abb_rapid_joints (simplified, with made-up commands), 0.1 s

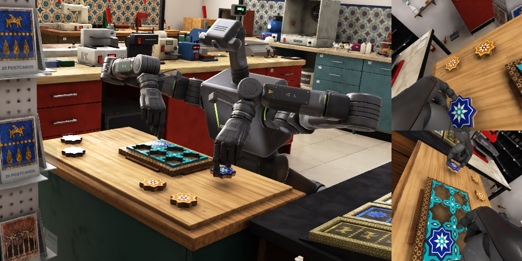R joints 123 40 -81 116 98 -65 15, 472 -32 77, 0 1 -100, 44 90 1, 43, tips 15 7 125, 15 86 125, 6 43 73, -10 40 64, -22 39 57. L joints 149 66 -112 126 75 -83 76, 506 288 57, 0 -1 -100, -96 -30 0, 31, tips 15 -15 124, 15 -80 125, 6 -43 69, -10 -40 61, -21 -40 55. Torso joints 89. Base. Camera 1459 1096 489, -69 -67 -26, -71 70 7
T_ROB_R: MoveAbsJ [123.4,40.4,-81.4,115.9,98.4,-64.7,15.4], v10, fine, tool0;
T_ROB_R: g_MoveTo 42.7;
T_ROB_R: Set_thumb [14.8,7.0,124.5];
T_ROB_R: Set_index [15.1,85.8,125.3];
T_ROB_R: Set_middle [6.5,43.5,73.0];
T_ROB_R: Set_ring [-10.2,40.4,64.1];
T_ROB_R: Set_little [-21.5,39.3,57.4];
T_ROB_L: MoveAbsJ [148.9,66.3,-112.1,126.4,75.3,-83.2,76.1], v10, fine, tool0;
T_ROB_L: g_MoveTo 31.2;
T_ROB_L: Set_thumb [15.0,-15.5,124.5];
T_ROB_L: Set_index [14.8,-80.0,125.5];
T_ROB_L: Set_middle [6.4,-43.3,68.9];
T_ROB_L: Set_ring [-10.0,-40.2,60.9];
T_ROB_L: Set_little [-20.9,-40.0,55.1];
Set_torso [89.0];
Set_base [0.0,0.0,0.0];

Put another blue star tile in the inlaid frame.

T_ROB_R: MoveAbsJ [124.9,45.0,-82.4,114.3,95.9,-66.9,20.3], v300, fine, tool0;
T_ROB_R: g_MoveTo 43.0;
T_ROB_R: Set_thumb [14.2,6.4,124.5];
T_ROB_R: Set_index [14.7,85.7,125.2];
T_ROB_R: Set_middle [6.5,43.8,74.4];
T_ROB_R: Set_ring [-10.2,40.7,65.5];
T_ROB_R: Set_little [-21.1,39.3,59.2];
T_ROB_L: MoveAbsJ [151.9,60.1,-110.7,126.5,79.9,-86.4,81.7], v300, fine, tool0;
T_ROB_L: g_MoveTo 16.6;
T_ROB_L: Set_thumb [16.0,-32.0,122.2];
T_ROB_L: Set_index [16.3,-63.3,123.4];
T_ROB_L: Set_middle [6.4,-43.3,66.9];
T_ROB_L: Set_ring [-10.0,-41.3,58.3];
T_ROB_L: Set_little [-20.9,-39.9,53.4];
Set_base [-0.1,0.0,0.0];
